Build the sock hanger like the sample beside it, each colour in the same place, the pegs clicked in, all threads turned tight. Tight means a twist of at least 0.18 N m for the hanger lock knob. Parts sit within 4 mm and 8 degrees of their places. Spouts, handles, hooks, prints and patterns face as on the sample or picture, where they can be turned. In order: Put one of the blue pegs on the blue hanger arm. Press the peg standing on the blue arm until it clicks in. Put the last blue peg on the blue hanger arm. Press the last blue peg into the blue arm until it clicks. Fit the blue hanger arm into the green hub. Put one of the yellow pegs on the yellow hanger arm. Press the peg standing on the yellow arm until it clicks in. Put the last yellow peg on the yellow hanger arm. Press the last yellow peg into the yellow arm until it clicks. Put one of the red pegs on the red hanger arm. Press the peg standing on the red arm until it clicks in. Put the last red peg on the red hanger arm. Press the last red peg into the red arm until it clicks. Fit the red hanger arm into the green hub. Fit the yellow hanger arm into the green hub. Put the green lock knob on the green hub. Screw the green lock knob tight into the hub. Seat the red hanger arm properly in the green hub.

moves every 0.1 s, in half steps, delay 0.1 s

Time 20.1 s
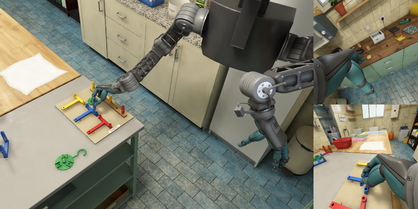C545 R442763499454577456427496569000t517539623i523551624m506555626r490543555e530725582 L590673367490600499422493562096t515512623i521394624m504394625r487393622e659614418

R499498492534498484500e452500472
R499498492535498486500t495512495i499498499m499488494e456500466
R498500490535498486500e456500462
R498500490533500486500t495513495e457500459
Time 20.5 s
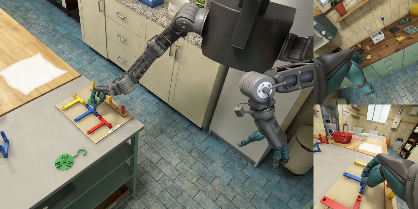C545 R442764498464590477425486565000t516539623i523551624m506555626r490543555e520725576 L590673367490600499422493562096t515512623i521394624m504394625r487393622e659614418

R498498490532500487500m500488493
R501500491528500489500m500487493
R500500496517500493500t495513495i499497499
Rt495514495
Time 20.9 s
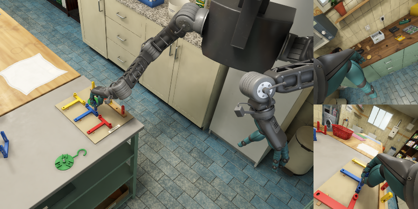C545 R442764497471596498424479561000t516539623i523551624m505555625r490543555e512725568 L590673367490600499422493562096t515512623i521394624m504394625r487393622e659614418

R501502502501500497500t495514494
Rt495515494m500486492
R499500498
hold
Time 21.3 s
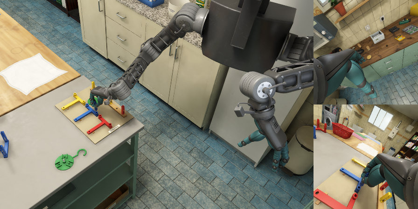C545 R442764497473596499424479561000t516539623i523551625m506555625r490543555e511725567 L590673367490600499422493562096t515512623i521394624m504394625r487393622e659614418

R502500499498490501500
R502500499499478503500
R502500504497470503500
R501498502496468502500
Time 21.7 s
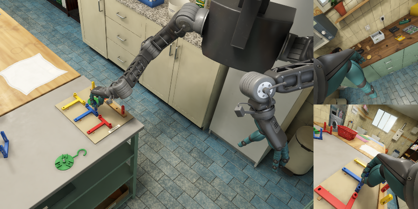C545 R443765497472596496418478553000t516539623i523551624m506556626r490543555e511724570 L590673367490600499422493562096t515512623i521394624m504394625r487393622e659614418

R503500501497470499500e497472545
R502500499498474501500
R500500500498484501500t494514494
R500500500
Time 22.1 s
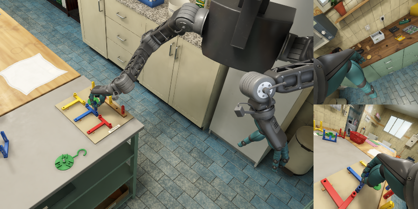C545 R443764497473596488409479535000t516539623i523551624m506556626r490543555e511719579 L590673368490600499422493562096t515512623i521394624m504394625r487393622e659614418

hold
hold
R500504500501508497500
R500508500501516497500
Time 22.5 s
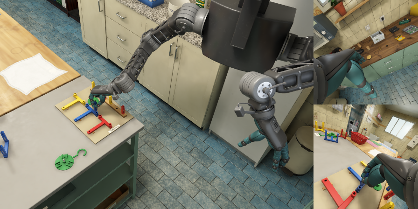C545 R443764497473596488409479535000t516539623i523551624m506556626r490543555e511718580 L590673368490600499422493562096t515512623i521394624m504394625r487393622e659614418

R499510498
R500512500
R501518502
R503520501
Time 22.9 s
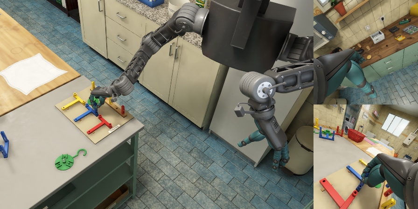C545 R443767497474596490411480541000t516539623i523551624m506556626r490543555e511721577 L590673368490600499422493562096t515512623i521394624m504394625r487393622e659614418

R502514499t493514494i500499499m499485491
Rt493516493i500498498
Ri500498499m498485492
Ri500499500m495485492
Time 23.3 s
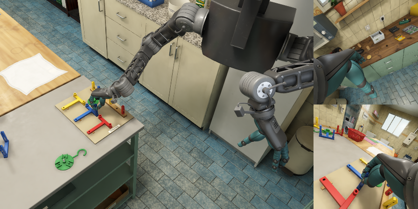C545 R443769497473596490411480541000t516539623i523550623m510556625r490543555e512721577 L590673368490600499422493562096t515512623i521394624m504394625r487393622e659614418

Rt495513495m496488493
R501502502t498504499i500500499m499496499
R499502503t501498500i500501499m503500500
R499500503t501496500i500503500m502503500
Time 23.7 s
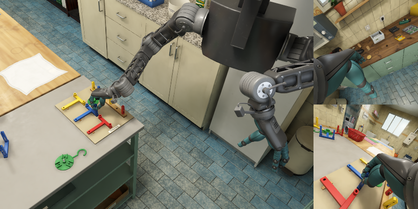C545 R443769497474596490411480541001t516538623i524551624m509557626r490543555e512721577 L590673367490600499422493562096t515512623i521394624m504394625r487393622e659614418

R499498498t500494500i500505500m502504499
R498488494489498505500t499487500i502515501m501512498r500498505e501494513
R494480490477496512500t499490500i500515501m498511499r500499505e510490524
R493478488471494514500t499494500i500511501m497506500r500499505
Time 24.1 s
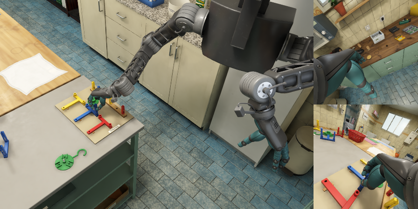C545 R443767496472595484411480541019t515529624i524560624m511565625r490542558e512721578 L590673367490600499422493562096t515512623i521394624m504394625r487393622e659614418

R497484482469492515500t500499501i499504501m497501501r500499506
R497490477467492515500t500500501m498499501
R498496475467492515500r500499504
R499500477469494515500m499499500r500500502
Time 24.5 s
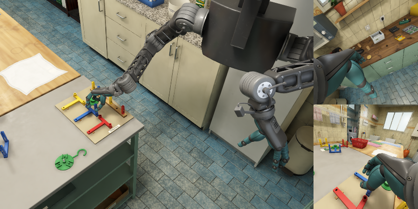C545 R441763491463585462411480541028t515526624i524568625m507569625r490540564e517720582 L590673368490600499422493562096t515512623i521394624m504394625r487393622e659614418

R498502479473494513500e521508504
R499504487484496509500
R500508496
R502512499
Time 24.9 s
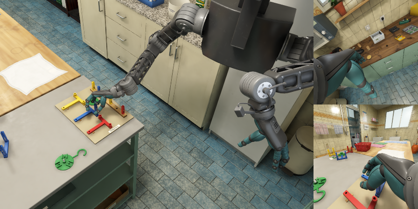C545 R441763487459575448411480541027t515526624i524568625m506568625r490540566e522722583 L590673368490600499422493562096t515512623i521394624m504394625r487393622e659614418

R503516501
R503518503
R507524506
R510528504
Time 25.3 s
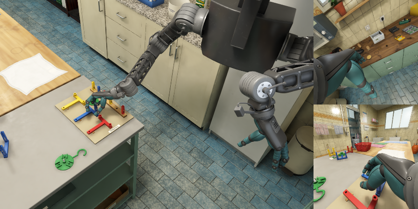C545 R441765487458575448411479540027t515526624i524568625m506568625r490540564e523723583 L590673367490600499422493562096t515512623i521394624m504394625r487393622e659614418

R512532504r500500502
R508526503
Rr501499503
hold
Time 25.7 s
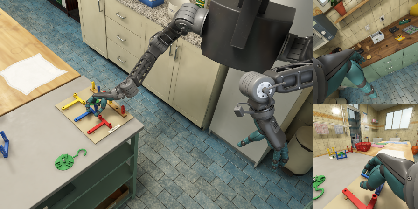C545 R441766487458575449411478540027t515526624i524568625m506568625r490540564e524723583 L590673367490600499422493562096t515512623i521394624m504394625r487393622e659614418

hold
R505514502
R501502502
R501496502r500500503e495494504
R501490502
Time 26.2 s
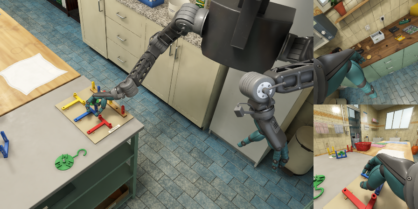C545 R442766487459576449411479540027t515526624i524568625m506568625r490539566e523723583 L590673367490600499422493562096t515512623i521394624m504394625r487393622e659615418

R499478503
R500468504r500501499
R499466520497504499500r500501498
R499472541495508498500
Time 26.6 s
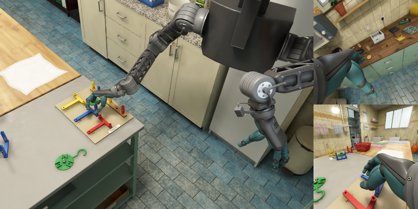C545 R442761488459575448411480541027t515526624i524568625m506568625r490540568e523721586 L590673367490600499422493562096t515512623i521394624m504394625r487393622e659614418

R500484563493512494500r500500499e527480539
R499492578491516495500e534476542
R499498589491518493500e543476543
R500504595489520494500e551478542
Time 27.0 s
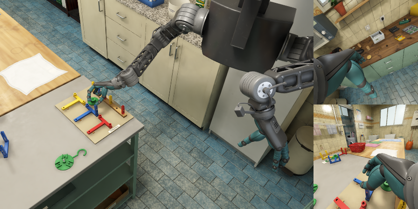C545 R441758500457574448414485549027t515526624i524568625m506568625r490541566e528717592 L590673367490600499422493562096t515512623i521394624m504394625r487393622e659614418

R501508599489520494500e556478538
R501508603489522494500e559476534
R500508601488522496500e557476529
R500508595488520496500
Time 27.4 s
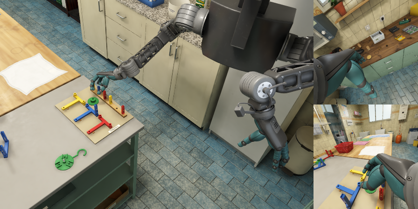C545 R441759523453571449423495564027t515526624i524568625m506568625r490540566e542711602 L590673367490600499422493562096t515512623i521394624m504394625r487393622e659614418

R501508573492516497500e551494508
R502506547495510498500e546510492
R500504522e529512491
R500502506500502500500e509506496
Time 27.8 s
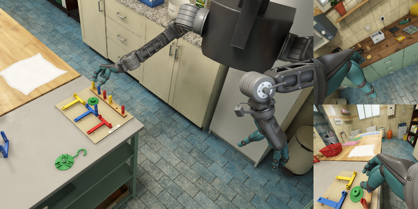C545 R441760536449570449429500571027t515526624i524568625m506568625r490540566e550710603 L590673368490600499422493562096t515512623i521394624m504394625r487393622e659614418

Re501502497
hold
R500502500
R500514500
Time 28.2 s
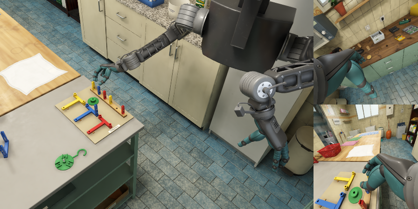C545 R441760537449569449430500571027t515526624i524568625m506568625r490540566e552711602 L590673367490600499422493562096t515512623i521394624m504394625r487393622e659614418

R499528498t500505500i500496500m500495500
R499542498
R499548498t500505500i500495500m500495500e500518485
R499540498t500505500i500495500m500495500
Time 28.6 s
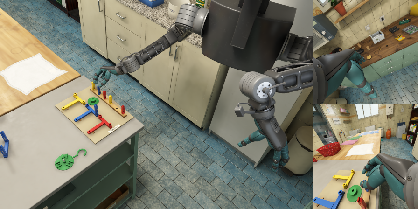C545 R441765537449569450430500571021t515529624i524565625m506564625r490540566e552713600 L590673367490600499422493562096t515512623i521394624m504394625r487393622e659614418

R500526500t500504500i500495500m500495500
R502514499t500504500i500495500m500495500
Rt500505500i500495500m500495500
Rt500505500i500495500m500495500
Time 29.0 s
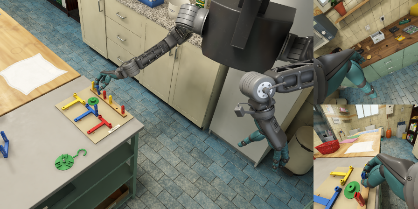C545 R441772537449569450430500571010t515534625i524559625m506559625r490540566e553716597 L590673367490600499422493562096t515512623i521394624m504394625r487393622e659614418

Rt500500499i500498500m500497500
Rt500509497i499496499m500496498r500500499
Rt501518493i498493497m499493496r500500497
R500498500t502525490i498490495m499490494
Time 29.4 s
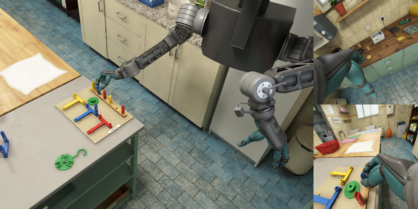C545 R441772537449569450430500571007t515535624i524557626m506556626r490541566e553716597 L590673367490600499422493562096t515512623i521394624m504394625r487393622e659614418

R500486500r500500497
R497474499t503523491i498489496m499489495r500500497
R492464490
R485460474r500500497e473494507
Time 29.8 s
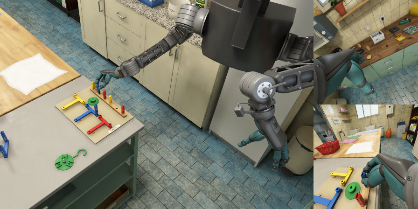C545 R440768537449569450430500572005t515537624i524556625m506556625r490541562e552715598 L590673368490600499422493562096t515512623i521394624m504394625r487393622e659614418

R472466447500498500500e451510490
R458478424m500489494r500501497e435530468
R453488411e431538452
R455494417e436534448
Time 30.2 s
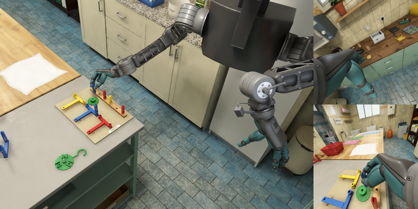C545 R435762527449570449429500571005t515536624i524556625m505556626r490541559e543717596 L590673368490600499422493562096t515512623i521394624m504394625r487393622e659614418

R469504439500498500500r500501498e456524460
R482512466e477514475
R493510488
R498504496
